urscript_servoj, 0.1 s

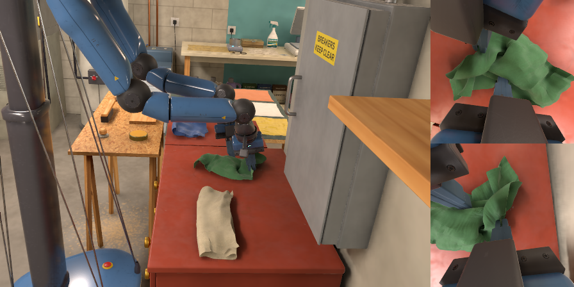R joints -2 25 65 14 -75 -88, 642 -144 952, 25 25 -94, 97 -7 24, 2. L joints -24 27 60 17 -70 -68, 585 -74 943, 16 -37 -91, -99 -6 -15, 0. Torso joints 844. Base. Camera 418 -1292 1530, 8 91 -40, 100 -6 6
servoj([-0.0322, 0.4443, 1.1315, 0.2526, -1.3159, -1.5322]) # right
rq_move(249) # right
servoj([-0.4144, 0.4712, 1.0468, 0.2984, -1.2194, -1.1917]) # left
rq_move(255) # left
set_torso([0.844])
set_base([0.000, 0.000, 0.0000])

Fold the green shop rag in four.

rq_move(255) # right
servoj([-0.4149, 0.4701, 1.0413, 0.2986, -1.2129, -1.1928]) # left
rq_move(254) # left
